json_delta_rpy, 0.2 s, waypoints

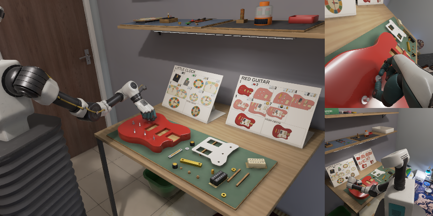R 568 -338 836, 0 0 -100, -19 -98 0, 7, tips 16 32 106, 18 62 108, 6 45 63, -10 43 56, -22 41 51. Base. Camera -558 -1007 1504, 81 42 -41, 42 -90 -8

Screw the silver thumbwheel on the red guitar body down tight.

{"arm": {"position": {"x": 0.4, "y": 0.0, "z": -0.9}, "rotation": {"roll": 0.0, "pitch": 0.1, "yaw": -0.2}, "grip": 0.14, "thumb": {"thumb_x": 0.0, "thumb_y": -4.2, "thumb_z": 1.2}, "index": {"index_x": -0.5, "index_y": 3.1, "index_z": 0.2}, "middle": {"middle_x": 0.0, "middle_y": 0.0, "middle_z": -0.1}, "ring": {"ring_x": -0.1, "ring_y": 0.2, "ring_z": -0.3}, "little": {"little_x": 0.3, "little_y": 0.2, "little_z": 0.7}}}
